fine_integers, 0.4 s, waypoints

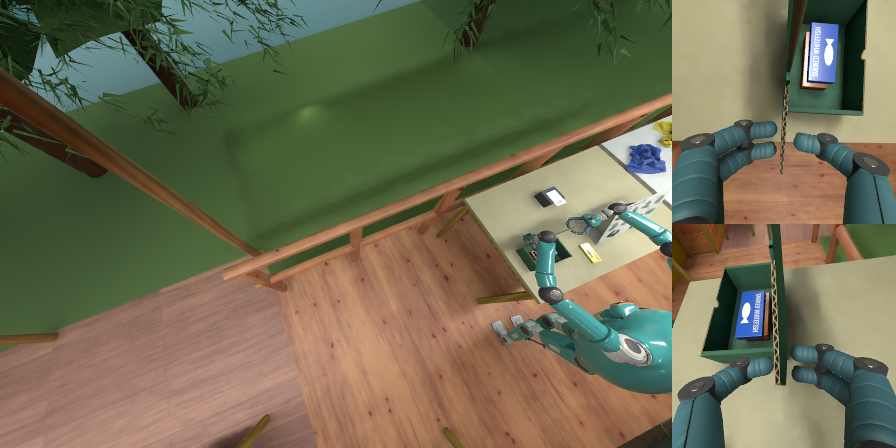R 627 -155 153, -5 68 -73, 100 2 -5, 16, tips 0 -19 130, 12 15 130, -12 15 130. L 618 155 180, 0 -34 -94, -100 -3 1, 16, tips 0 18 129, 12 -15 131, -12 -15 131. Base. Camera 569 1366 1616, 38 -6 -92, -31 -95 -7
62673,-15502,15280,-17570,-17682,-6489,1639,0,-1888,12977,1152,1452,13043,-1151,1471,13034,61836,15508,17999,20629,-19916,3544,1567,0,1818,12932,1151,-1465,13083,-1151,-1453,13063,0,0,0

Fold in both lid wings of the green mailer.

62688,-15542,15275,-17570,-17678,-6492,311,0,-1240,12887,1152,666,13047,-1151,683,13038,61840,15506,17988,20626,-19909,3536,274,0,1202,12941,1151,-679,13087,-1151,-667,13066,8,3,0
